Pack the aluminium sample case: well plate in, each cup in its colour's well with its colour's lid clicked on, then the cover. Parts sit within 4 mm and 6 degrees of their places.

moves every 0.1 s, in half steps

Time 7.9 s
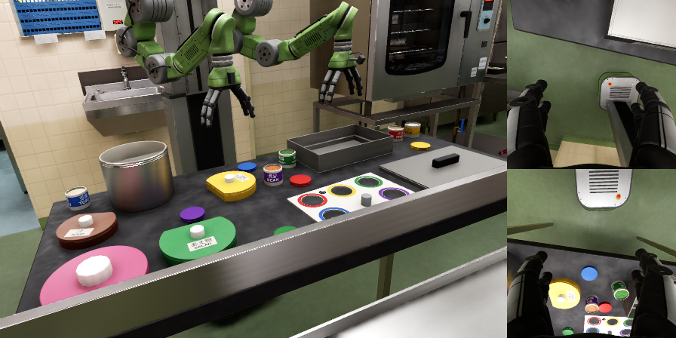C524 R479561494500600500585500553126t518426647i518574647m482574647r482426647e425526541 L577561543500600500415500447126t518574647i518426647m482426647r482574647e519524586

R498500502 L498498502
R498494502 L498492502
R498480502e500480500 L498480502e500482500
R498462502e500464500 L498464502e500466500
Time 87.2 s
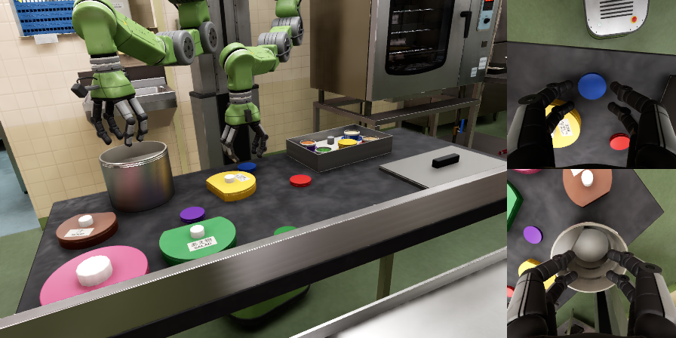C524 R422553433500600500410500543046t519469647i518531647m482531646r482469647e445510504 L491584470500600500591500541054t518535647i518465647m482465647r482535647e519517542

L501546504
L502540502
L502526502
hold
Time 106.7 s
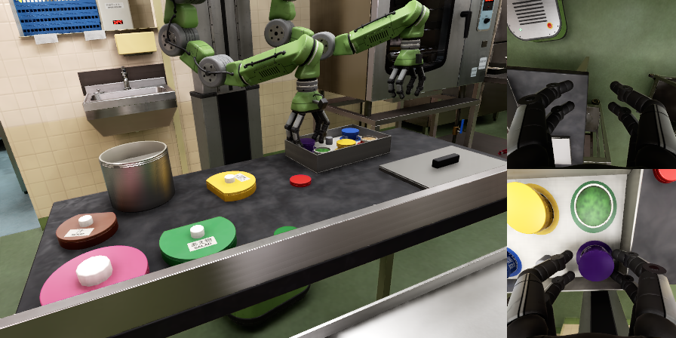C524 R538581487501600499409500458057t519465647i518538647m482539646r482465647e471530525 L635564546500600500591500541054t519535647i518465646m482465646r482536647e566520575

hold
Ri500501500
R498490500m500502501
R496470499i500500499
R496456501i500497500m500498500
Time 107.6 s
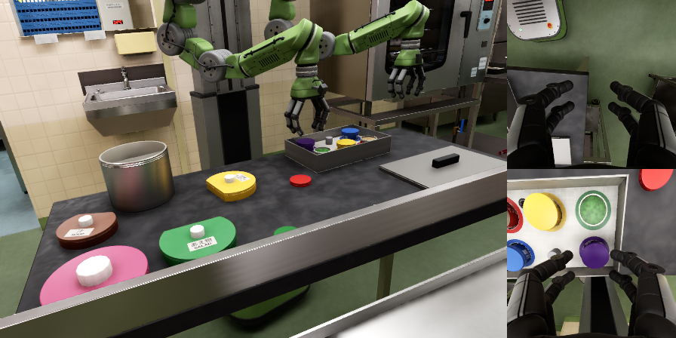C524 R538572487501600499409500458054t518465647i518536647m482536647r482465647e472526524 L635564546500600500591500541054t519535647i518465646m482465646r482536647e566520575

hold
hold
B503500500
B512498501
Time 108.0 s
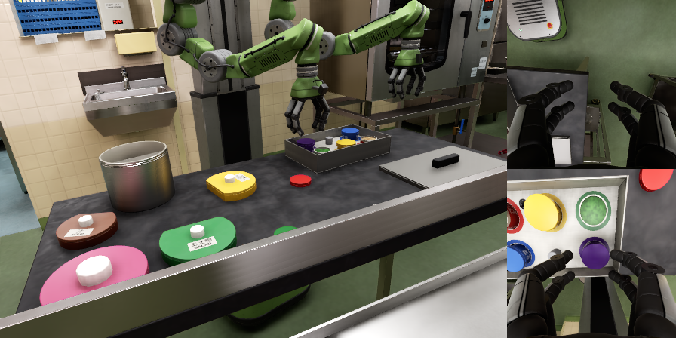C524 R538572486501600499409500458054t518465647i518536647m482535647r482465647e472526524 L636564546500600499591500541054t519535647i518465646m482465646r482536647e566520575

B525496502
B537495503
B545494503
B548493504
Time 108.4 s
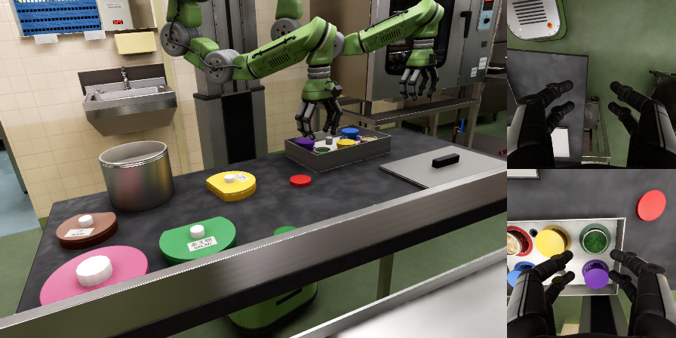C524 R546572472501600499409500458054t518465647i518536647m482535647r482465647e478526511 L643564532500600499591500542054t519535647i518465646m482465646r482536647e572520563

B547493504
B541494503
B532496502
B520497502
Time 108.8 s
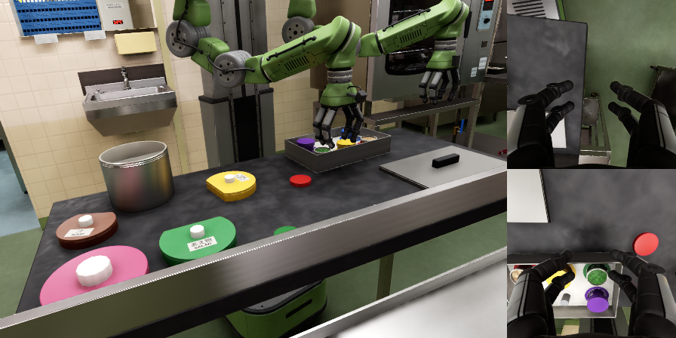C524 R554572456501600500410500457054t518465647i518536647m482535647r482465647e486526495 L650564518500600500590500543054t519535647i518465646m482465646r482536647e579520547

hold
hold
hold
hold
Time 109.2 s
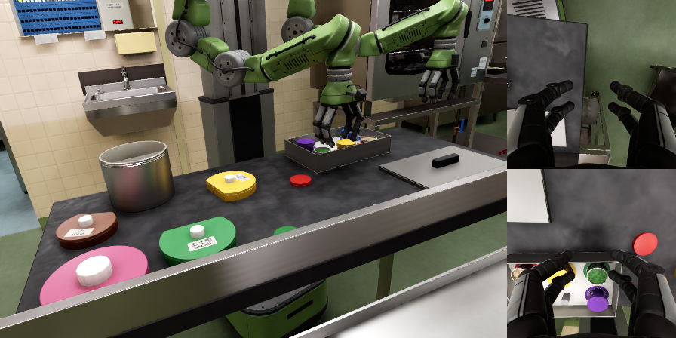C524 R554571458501600499410500457054t518465647i518536647m482535647r482465647e487526493 L650564519500600499590500543054t519535647i518465646m482465646r482536647e580520546

hold
R501502494
hold
hold
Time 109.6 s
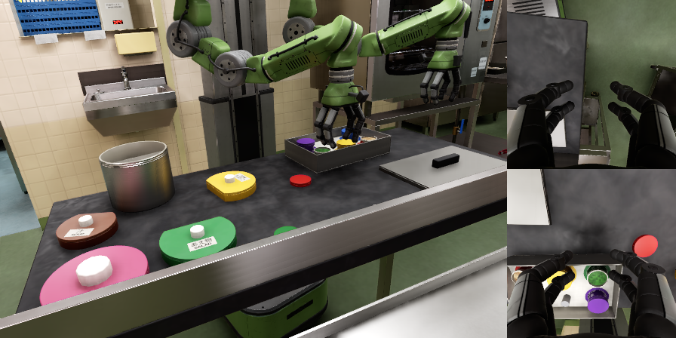C524 R554572456501600499410500457054t518465647i518536647m482535647r482465647e487526493 L650564518500600500590500543054t519535647i518465646m482465646r482536647e580520546

hold
hold
R487486481500502500500
R475478457500504500500
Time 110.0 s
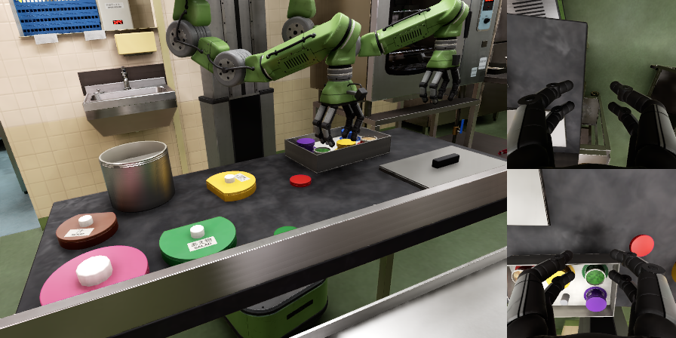C524 R553570454501600499409500458054t518465647i518536647m482535647r482465647e487525493 L650564519500600500590500543054t519535647i518465646m482465646r482536647e580520546

R462480430500506500500
R451486414500508500500
R446492407500508500500
R446496407500508500500
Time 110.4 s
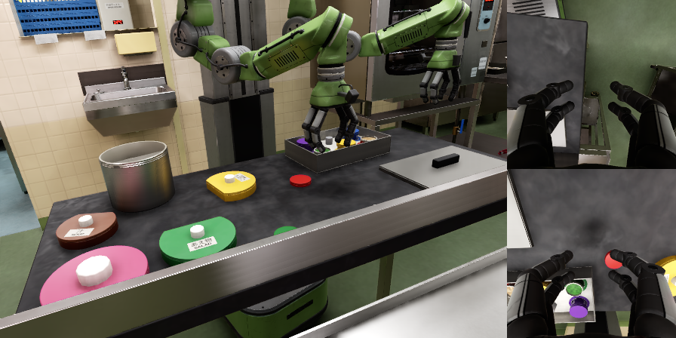C524 R543568436501600500407501462054t518465647i518536647m482535647r482465647e486523488 L650564518500600500590500543054t519535647i518465646m482465646r482536647e580520546

R445498409500508502500
R446498407498508502500
R448498407498508500500
R448500407498508500500
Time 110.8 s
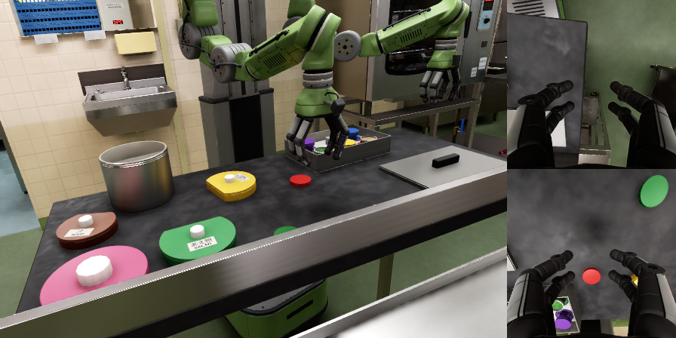C524 R531568417501600500405501468054t518465647i518536647m482535647r482465647e487521479 L650564518500600500590500543054t519535647i518465646m482465646r482536647e580520546

R446500407498508500500
R446498407498508502500
R448498407500508502500
R449500409500508500500
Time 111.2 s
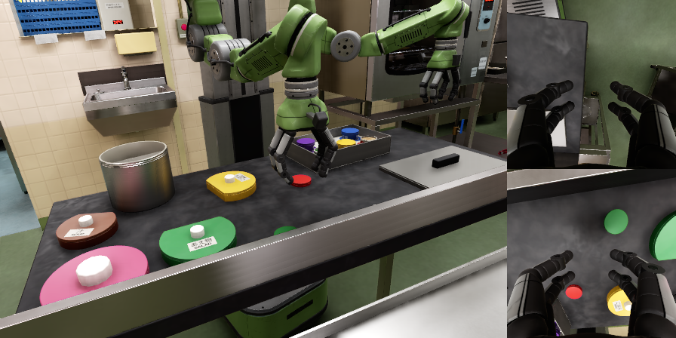C524 R520568397500600501403500474054t518465647i518536647m482535647r482465647e487518467 L650564518500600500590500543054t519535647i518465646m482465646r482536647e580520546

R452504416498508500500
R457508425498506500500
R469516446498504500500
R480522466
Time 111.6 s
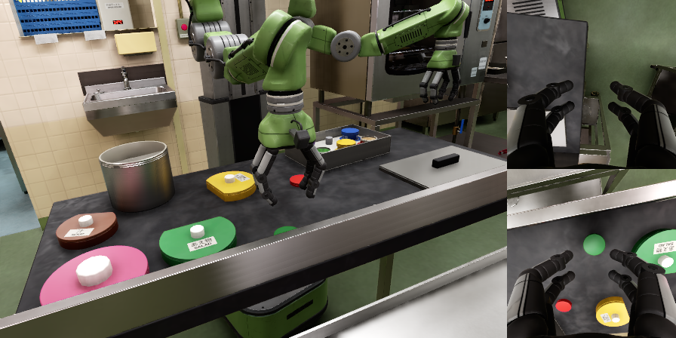C524 R512571382501600501403501478054t518465647i518536647m482535647r482465647e486515455 L650564518500600500590500543054t519535647i518465646m482465646r482536647e580520546

R490516486498502502500
R496506497
R499500504498500500500
hold
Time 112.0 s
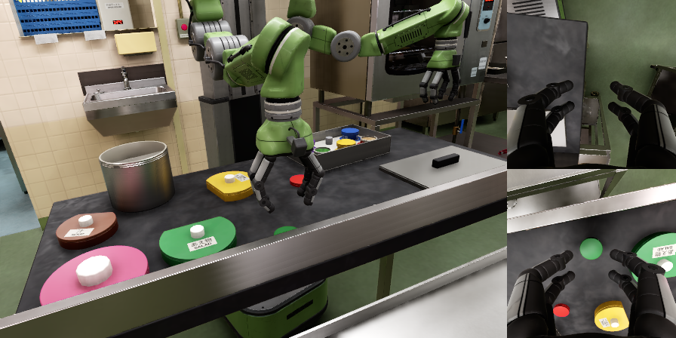C524 R511572381500600500402500478054t518465647i518536647m482535647r482465647e486516454 L650564518500600500590500543054t519535647i518465646m482465646r482536647e580520546

R500498502
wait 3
R500498502
hold
R500498502
hold
hold
